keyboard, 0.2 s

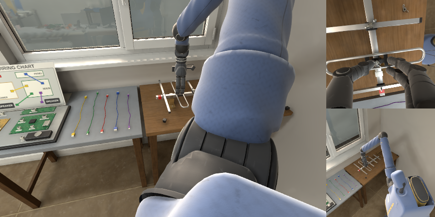R 101 535 820, 0 100 -9, 0 -9 -100, 32, tips 0 -28 176, 15 27 178, -15 26 178. Base. Head -63 40. Camera 653, 0 65 76, 100 0 0

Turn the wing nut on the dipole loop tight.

> d11 s7 e1 z2 index 0 -2 0 middle 0 -2 0
